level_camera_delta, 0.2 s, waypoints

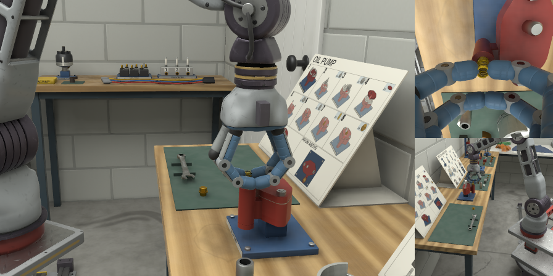R 70 236 602, 1 100 0, 99 -1 16, 7, tips 19 -12 130, 18 11 130, -18 6 131, -18 -5 130. Camera 343, 0 26 96, 100 -2 0

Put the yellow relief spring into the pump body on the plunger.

R500504500500500500493t500505497i500492496m500492495r500508495
